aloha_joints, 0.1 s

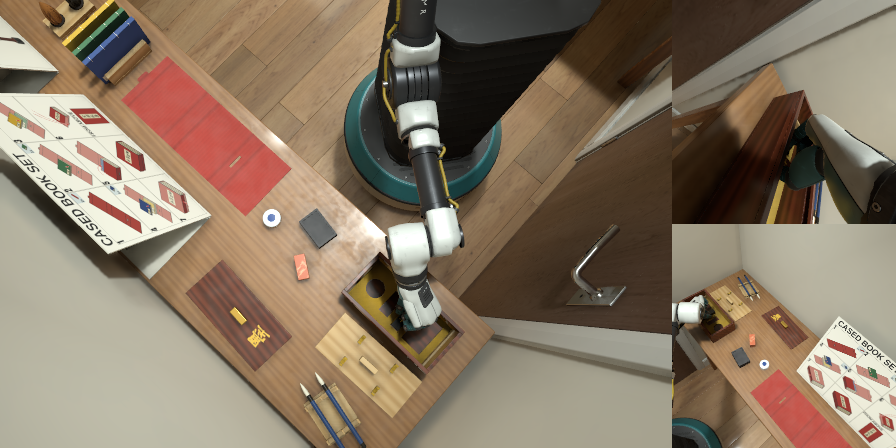R joints 25 3 73 7 -51 -49, 611 -267 30, 29 -38 -88, 80 60 1, 7, tips 15 31 124, 16 60 126, 7 45 63, -10 43 56, -22 42 51. Torso joints 388. Base. Camera 560 -407 1084, -16 2 -99, 16 99 0
[0.431, 0.048, 1.270, 0.130, -0.895, -0.847, 0.07, 0.015, 0.031, 0.124, 0.016, 0.060, 0.126, 0.007, 0.045, 0.063, -0.010, 0.043, 0.056, -0.022, 0.042, 0.051, 0.388, 0.000, 0.000, 0.000]

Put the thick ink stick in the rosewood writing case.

[0.432, 0.046, 1.264, 0.133, -0.890, -0.847, 0.00, 0.016, 0.039, 0.122, 0.017, 0.051, 0.123, 0.007, 0.045, 0.062, -0.011, 0.044, 0.055, -0.021, 0.041, 0.051, 0.388, 0.000, 0.000, 0.001]
